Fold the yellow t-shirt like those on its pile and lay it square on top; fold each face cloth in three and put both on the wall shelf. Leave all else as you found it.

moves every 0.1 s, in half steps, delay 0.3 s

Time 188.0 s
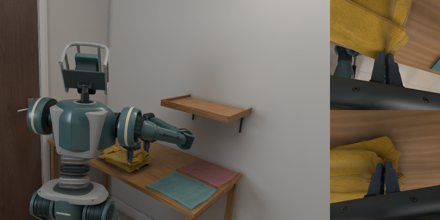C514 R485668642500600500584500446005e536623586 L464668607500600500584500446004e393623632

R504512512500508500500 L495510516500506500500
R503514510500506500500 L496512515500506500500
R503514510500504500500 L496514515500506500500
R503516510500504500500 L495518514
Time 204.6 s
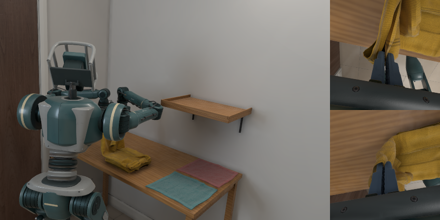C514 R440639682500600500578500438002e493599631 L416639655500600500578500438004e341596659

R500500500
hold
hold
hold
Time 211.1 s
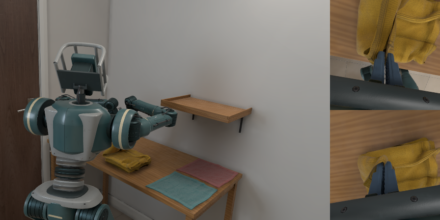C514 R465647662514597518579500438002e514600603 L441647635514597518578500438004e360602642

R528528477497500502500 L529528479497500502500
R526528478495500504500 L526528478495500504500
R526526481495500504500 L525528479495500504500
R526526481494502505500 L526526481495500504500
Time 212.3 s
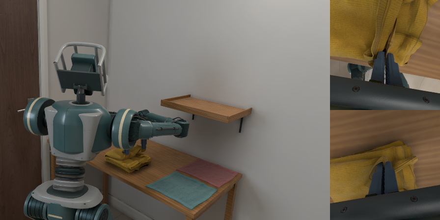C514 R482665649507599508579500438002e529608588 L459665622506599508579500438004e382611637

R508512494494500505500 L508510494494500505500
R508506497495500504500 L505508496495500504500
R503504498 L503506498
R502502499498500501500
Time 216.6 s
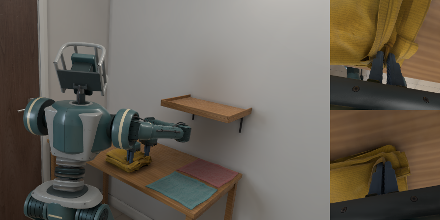C514 R487676645499600500578501438007e531613584 L464675617499600500578500438013e390617633

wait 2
L502500499
R502500499 L503500498
R505500496 L505500496
R508502494 L506500495
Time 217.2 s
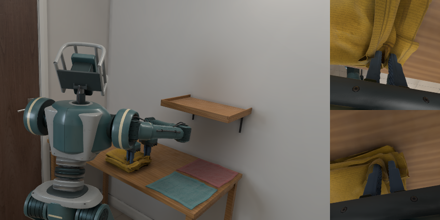C514 R487676645500600500578500438014e532613584 L464675617499600500578501438014e390617633

R508502494 L508502494
R510502493 L508502491
R511500492 L510500490
R513500490 L513500490
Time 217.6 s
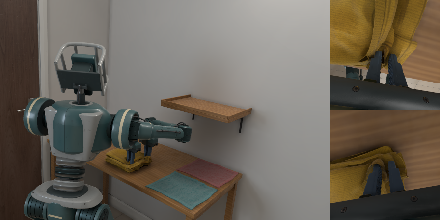C514 R488676644500600500578500438014e532613583 L465675617499600500578501438014e391617632

R513500490 L513502490
R513502490 L513502490
R513502490 L513500490
R513500490 L513500490
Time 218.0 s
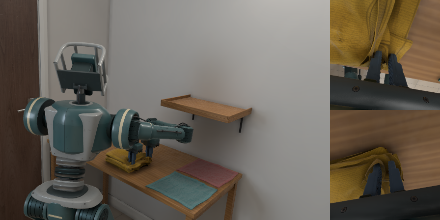C514 R490676642500600500578500438014e534612581 L467675615499600500578501438014e393617631

R513500490 L514500489
R513500490 L514500489
R514502489 L513502490
R513502490 L513502490e511494494
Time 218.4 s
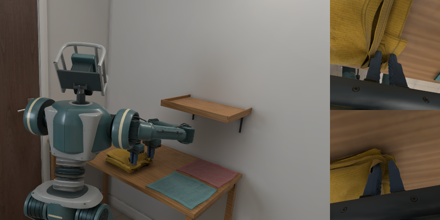C514 R493676640500600500578500438014e536612577 L470675612499600500578501438014e397617629

R513500490 L513500490
R513500490 L513500490
R513500490 L513500490
R512502489 L513502490
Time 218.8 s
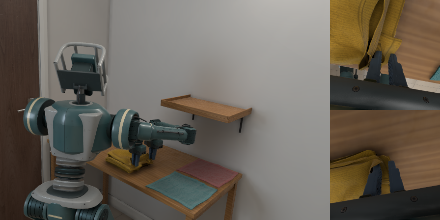C514 R496676638500600500578500438014e537612575 L473675610499600500578501438014e399617627

R514502489 L513502490
R514500489 L513500488
R513496490 L514496489
R512492489502500499500 L513492490
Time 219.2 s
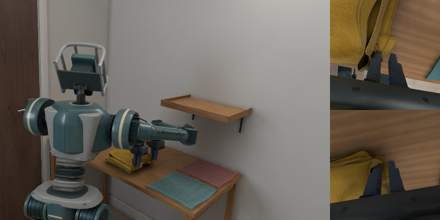C514 R498676636500600500578500438014e538612572 L475676608499600500578501438014e402617626

R509486488505500496500 L510484490504500495500
R506480488510500493500 L506478488508500491500
R503474488510500490500e510480483 L502474489511500492500
R499472488510500490500 L499472488511500492500
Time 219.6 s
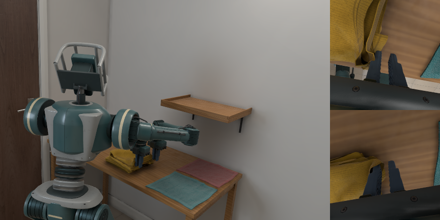C514 R501675634500600501578501438014e540611569 L478674606500600500578501438014e405616624

R497474490510500493500 L497474490510500493500
R496480491508500494500 L496480491508500494500
R498488494 L496488495
L499496498
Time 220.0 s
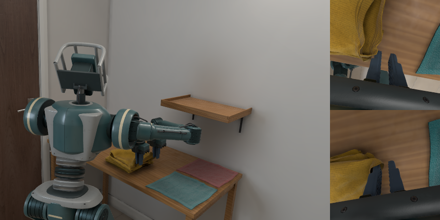C514 R501670631507599509579500438014e542608566 L478669604506599508578500438014e404613625

hold
hold
hold
hold
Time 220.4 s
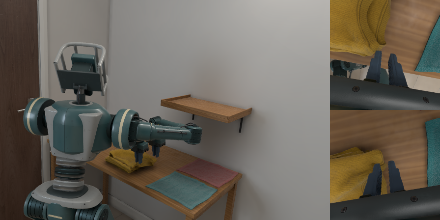C514 R501668630508599511578500438014e542607564 L478667603508599511579500438014e403612626

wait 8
R495500504500500500535 L494498505500500500535
R486498508 L486496511
R479496515502500499500 L479492518
R473494520 L472490523
R466492525502500499500 L466488528502500499500
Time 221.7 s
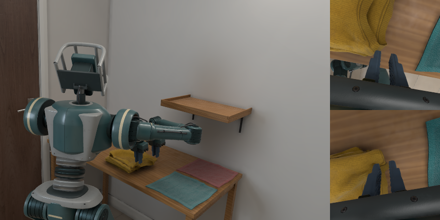C514 R500668631508599511578500438021e542607565 L477667603508599511578500438021e403612626

R461490531 L459486533e456488528
R454486539 L454484539498500501500e451486529
R449484543497500502500 L448482544497500502500
R448482544495500504500 L446482545495500504500
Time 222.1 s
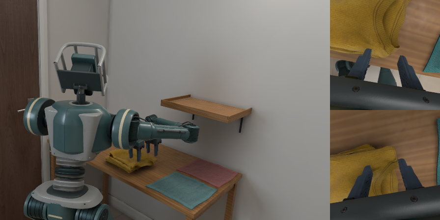C514 R494666635509599512578500438049e540608571 L471664608509599511578500438049e397611630

R451482544495500504500 L446482545495500504500
R450482547497500502500 L446484545
R452486546497500502500 L446488545497500502500
R451488544495500504500 L448492544495500504500
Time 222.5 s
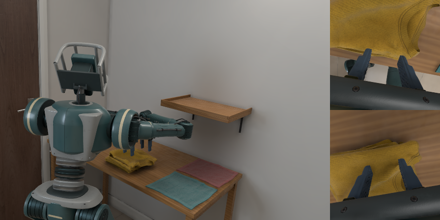C514 R484663644508599510578500438049e533608583 L460661618507599509578500438049e386609636

R451488541494500505500 L449494543494500505500
R451490541495500506500 L449496543495500506500
R451492541496500505500 L448498541495500506500
R456492538495500504500 L451498539495500504500e452490506
